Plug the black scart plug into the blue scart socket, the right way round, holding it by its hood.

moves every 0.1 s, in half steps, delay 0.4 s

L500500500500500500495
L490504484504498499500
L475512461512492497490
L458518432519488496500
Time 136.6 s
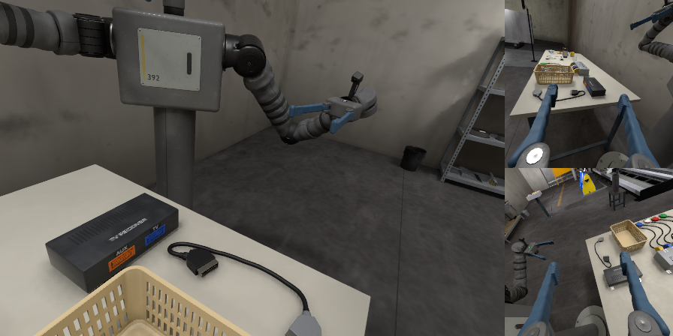C527 R435492403573551455442513420124e330510399 L544546421424512436436501577124e553588517

L445524412526484496493
L438528399528480496500e515504447
L433532396530478495495e517502441
L433532396530474495500e522496433
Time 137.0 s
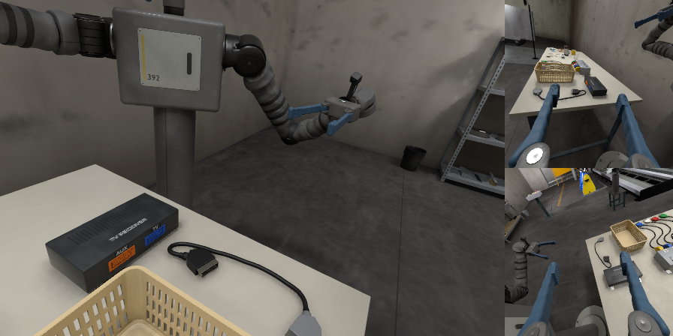C527 R435492403573551455442513420124e330510399 L541547417425515435434498575114e553588516

L433534396532474495495e527490428
L433536398532472495500e531484419
L434538400532470495495e530480407
L435540404532466495500e524478398
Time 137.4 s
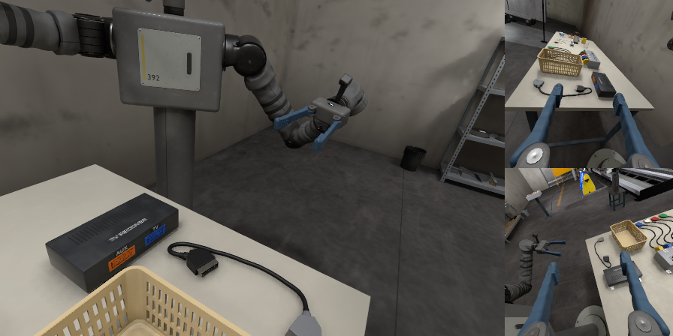C527 R435492403573551455442513420124e330509399 L530552400433528431426488566105e556588507

L438540408532466495496e517476387
L439540415529464493500e508476381
L443542421529464493495e503470380
L444542427527464494500e506458382
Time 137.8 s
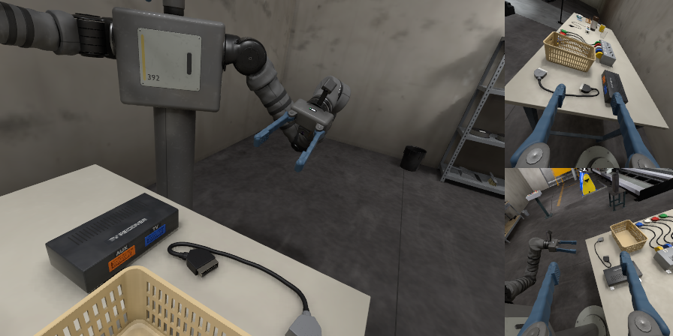C527 R435492403573551455442513420124e330509399 L519559382446544428416478550095e561586493

L447542432527462494495e512440384
L452540441525464494500e532406390
L458538450521466495500e546372397
L464538459519468496495e545350401
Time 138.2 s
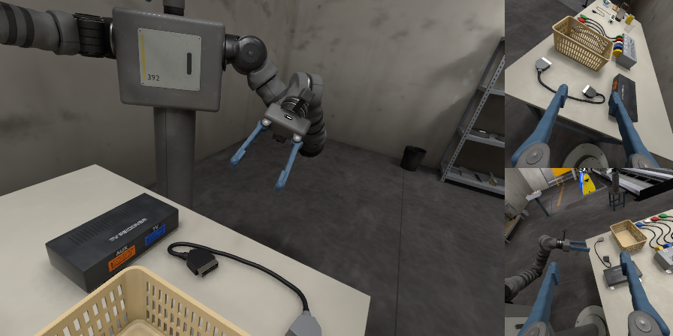C527 R435492403573551455442513420124e330509399 L508566367463559428407474527086e563582473

L472540466519466496500e527346403
L474540469519466496495e502358401
L473542471519464494500e477372401
L473542473519462494496e454390400
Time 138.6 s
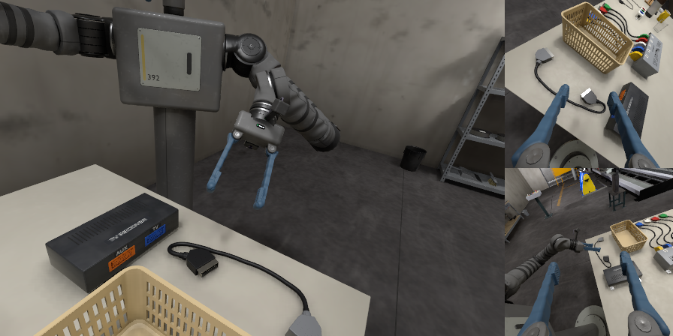C527 R435492403573551455442513420124e330509399 L499573357480570432403475504077e567567454

L473544480519460492500e437410404
L476544485518458490495e426432410
L475546491516458490500e418450418
L476546495514458489500e415466427
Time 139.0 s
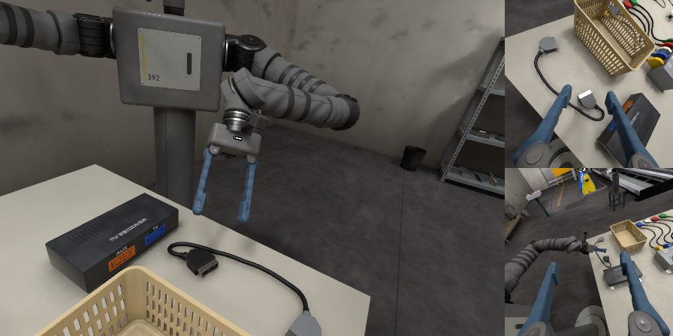C527 R435492403573551455442513420124e330509399 L494580351496578437404479481068e569543436

L478546503514458489500e413476436
L481546508511458487500e413480444
L485544514509460488500e419478451
L487538513508466490500e427476459
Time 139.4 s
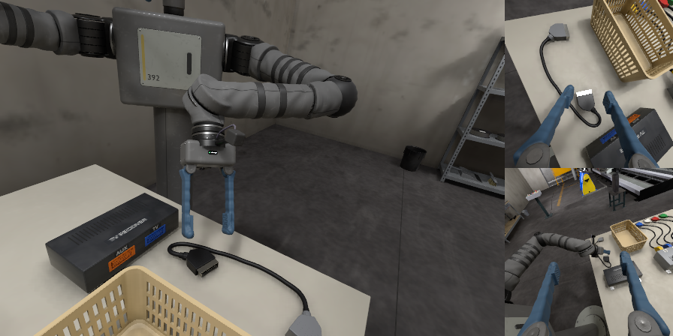C527 R435492403573551455442513420124e330509399 L489588349515583447411487455062e557529420

L492526510506476492500e447482473
L495512505
hold
hold
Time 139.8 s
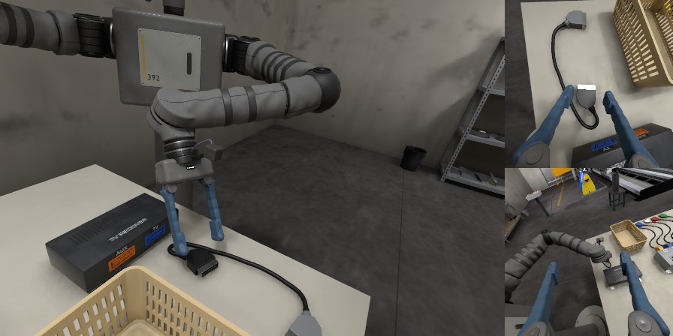C527 R435492403573551455442513420124e330509399 L486596350533585458425497434062e542526410

L500500500
L500500500500500500495
L502508500
L503518497e498502500
L505526495e498502499
L504530493e496502499
